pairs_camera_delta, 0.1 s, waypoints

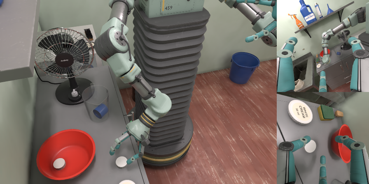R -69 233 861, -62 78 10, -77 -63 10, 76, tips 0 -46 147, 40 23 147, -40 23 147. L 352 -249 701, -99 12 -1, -10 -75 66, 142, tips 0 82 147, 71 -41 147, -71 -41 147. Camera 842, -1 -73 -69

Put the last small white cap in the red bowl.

R: position x=+4 y=+17 z=+17 rotation rx=+0.0 ry=-0.4 rz=-0.6 grip=-1 thumb thumb_x=+0 thumb_y=+0 thumb_z=+0 index index_x=+0 index_y=+0 index_z=+0 middle middle_x=+0 middle_y=+0 middle_z=+0 | L: position x=+0 y=+0 z=+0 rotation rx=-0.1 ry=+0.0 rz=+0.0
